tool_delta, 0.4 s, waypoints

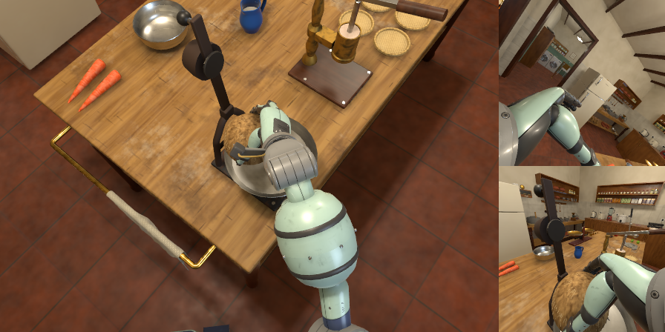R -19 699 388, -44 87 22, 29 -9 95, 96, tips 16 -14 122, 21 98 126, 4 101 125, -12 97 122. L -826 589 98, 52 23 82, 83 10 -55, 96, tips 15 12 123, 21 -106 124, 4 -106 125, -13 -107 122. Camera 1785, -3 91 41, 100 3 0

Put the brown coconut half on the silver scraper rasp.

R458527497500500500487t497519502i498481502m501481499r501496501 L501500500500500500500
